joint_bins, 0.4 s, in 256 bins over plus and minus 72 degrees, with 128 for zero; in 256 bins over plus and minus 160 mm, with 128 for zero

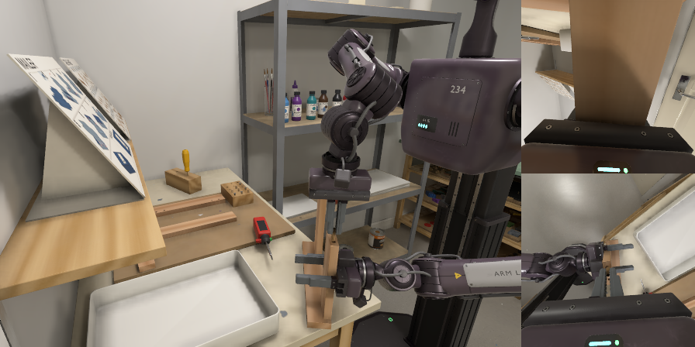R joints 113 -16 -119 59 -71 38 104, 519 100 254, -2 -2 -100, 87 -50 -1, 6. L joints 25 39 -76 92 41 0 43, 567 56 134, 88 -47 2, 47 88 0, 59. Torso joints 785. Base. Camera 861 525 574, -36 -86 -36, -92 39 -1

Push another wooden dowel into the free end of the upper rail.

127 126 124 127 132 129 130 1 128 128 128 127 128 128 128 115 128 128 128 128
